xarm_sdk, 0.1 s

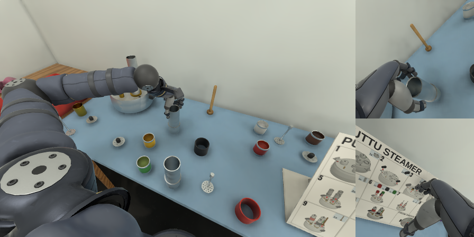R 451 -401 239, 0 0 -100, 100 0 0, 96, tips 15 -12 123, 21 106 124, 4 106 125, -13 107 122, -28 104 102. L 478 320 129, 0 0 -100, -100 0 0, 63, tips 15 -8 124, 23 -86 125, 7 -86 125, -10 -40 66, -21 -39 59. Base. Head 35 45. Camera 117 47 535, 58 41 -71, 57 -82 0
right.set_servo_cartesian([450.5, -400.6, 239.2, -180.0, 0.0, 90.0])
right.set_gripper_position(850)
right.move_thumb(15.0, -12.0, 123.1)
right.move_index(21.1, 105.6, 124.2)
right.move_middle(4.0, 106.3, 125.3)
right.move_ring(-12.5, 106.7, 121.6)
right.move_little(-28.1, 104.4, 102.2)
left.set_servo_cartesian([477.8, 320.5, 129.2, -179.8, -0.1, -89.9])
left.set_gripper_position(559)
left.move_thumb(15.2, -7.6, 124.4)
left.move_index(23.4, -85.7, 125.3)
left.move_middle(6.6, -85.7, 125.3)
left.move_ring(-9.7, -40.3, 66.2)
left.move_little(-21.1, -39.0, 59.5)
base.move(0.0, 0.0, 0.0)
head.move(35.0, 45.1)

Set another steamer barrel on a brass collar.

right.set_servo_cartesian([450.6, -400.5, 239.2, -180.0, 0.0, 90.0])
right.move_thumb(14.9, -12.0, 123.1)
left.set_servo_cartesian([477.8, 320.6, 129.4, -179.8, -0.1, -89.9])
left.set_gripper_position(472)
left.move_thumb(15.2, -12.0, 124.4)
left.move_index(23.5, -81.2, 125.3)
left.move_middle(6.6, -81.2, 125.2)
left.move_ring(-9.7, -40.4, 65.9)
left.move_little(-21.3, -39.4, 59.1)
